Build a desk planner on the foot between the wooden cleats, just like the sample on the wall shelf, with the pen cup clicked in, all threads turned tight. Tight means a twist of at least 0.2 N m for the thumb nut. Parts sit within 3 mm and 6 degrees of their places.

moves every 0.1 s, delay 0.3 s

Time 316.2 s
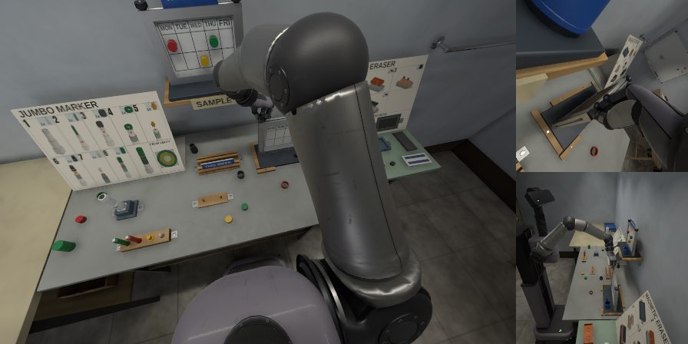C559 R502602361500600500590500543000t513538603i521538603m506538602r492536547e513524290 E488559

R502496502t503524488i496493497
R502494502t502519492i496495498m498496498
R502490502t501515494i497496498m499498499
R503487501t501514494i497496498m499497499
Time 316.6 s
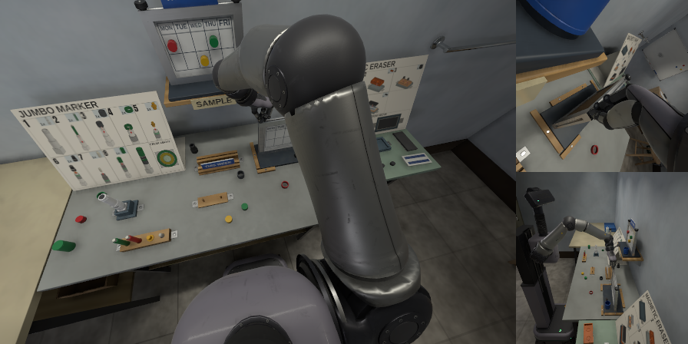C559 R502602361500600500591500542000t513538603i521538604m506538602r492536547e513524290 E488559

R503487501t502512496i498496498m500498500
R503489500t501510497i498496499m500499500
Rt501507498i499498499m501500500r500500501
R499496499t501505498m501500500
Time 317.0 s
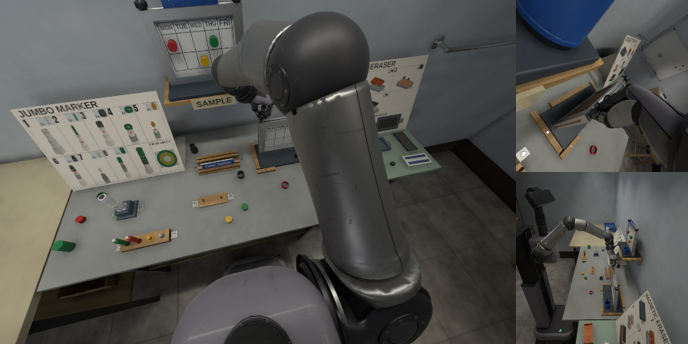C559 R502598361500600500591500542000t512538604i520540605m504539603r492536547e513523289 E488559

Rt500503499i499498499m500501501r500499502
Rr500499503
Rt500502499i499498499m500501501
Rt500502499r500499502
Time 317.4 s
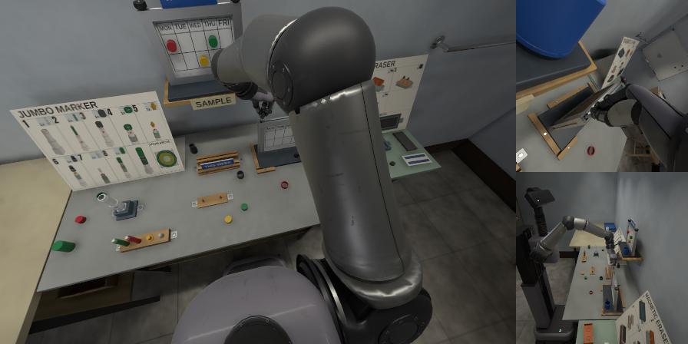C559 R503597361500600500591500542000t513539604i521542605m505540604r492536548e513523289 E488559

Rt500501499i499498500m500501501r500499502
Rt501502499
Rr500500501
Rt500497499i500502500m500506501r500500501
Rt500486501i502514502m500515502r500500502
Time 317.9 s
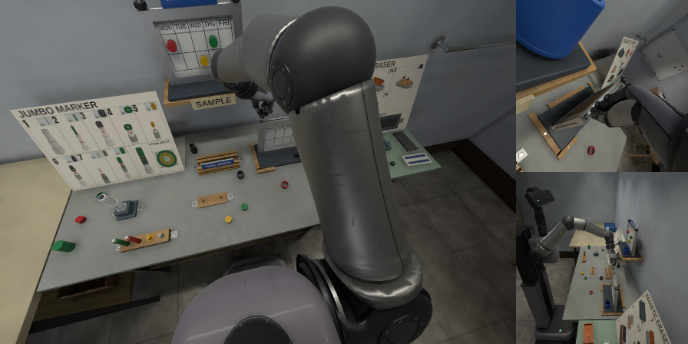C559 R502597361500600500591500542000t513538604i520543606m505540604r492534551e513523289 E488559

Rt500477501i502520501m500522502r500500503
Rt500479500i500517500m500519500r500500503
Ri499511498m500512499
hold
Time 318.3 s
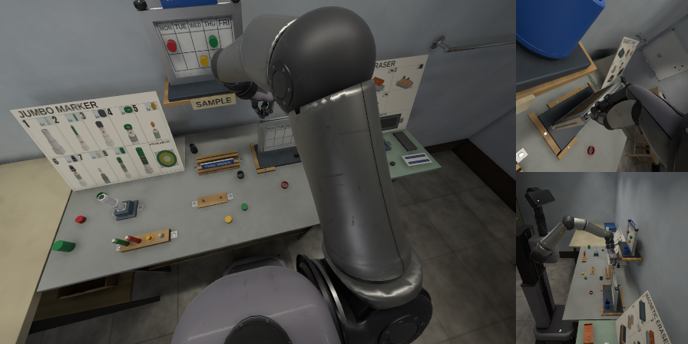C559 R502597361500600500591500542000t513534604i521546606m505546605r492534553e513523289 E488559

Rt500498500i499503499m500502500
Rt499500501i499501500
hold
hold
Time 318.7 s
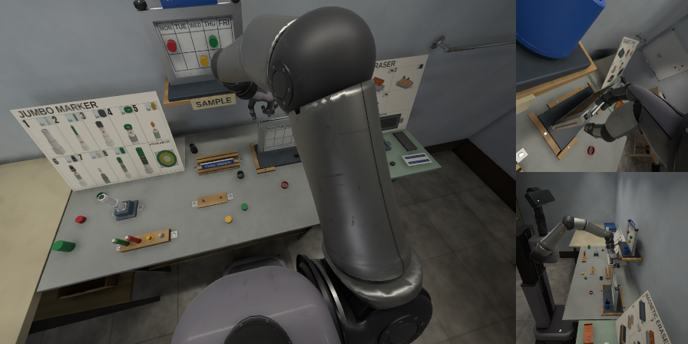C559 R502597361500600500591500542038t513514604i521564605m505565605r492534555e513523289 E488559

hold
R500500499
R500501499
R500502499
R500504499
R499507499
R499509499
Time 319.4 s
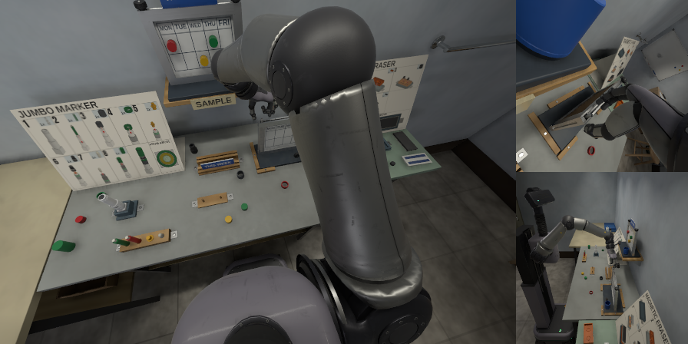C559 R503597361500600500591500542038t512514605i520565605m505565605r492534555e513523289 E488559

R500509499
R500507499
hold
hold
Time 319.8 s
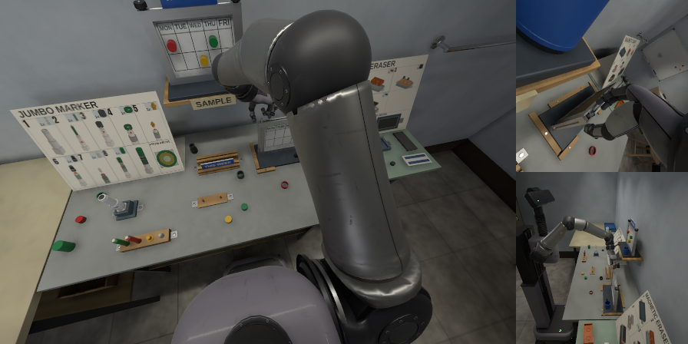C559 R502600361500600500591500542038t512514605i520565605m505565605r492534555e512524290 E488559

hold
hold
Rt500505500i500495500m501495500
hold
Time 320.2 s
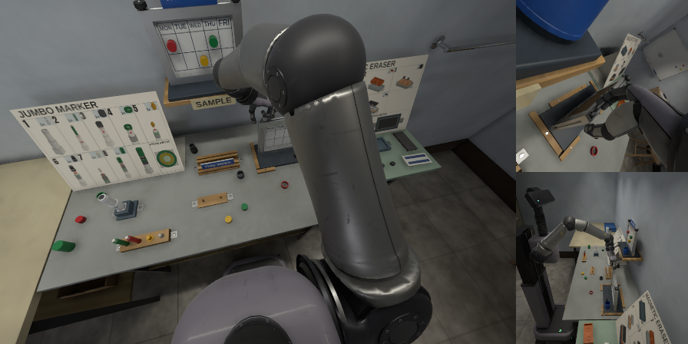C559 R503601361500600500591500542038t512514605i520565605m505565605r492534555e512524290 E488559

Rt500506500i500495500m500495500
Rt500505500i500494500m500495500
Rt500505500i500494500m500495500
Rt500505500i500494500m500495500
Rt500505500i500494500m500495500
